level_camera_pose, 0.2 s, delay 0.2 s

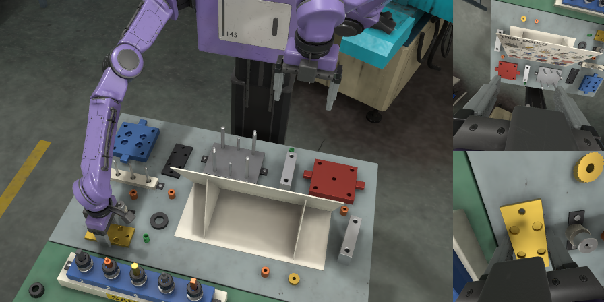R -326 1137 660, 1 100 1, 20 -1 98, 58. L 156 646 686, 0 100 0, -97 0 26, 94. Base. Camera 1975, 0 77 64, 100 0 0
R418784415501600501520499598058 L539661422500600500403500526094 B500500500

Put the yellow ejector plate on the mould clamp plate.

R426766424500600500502500600048
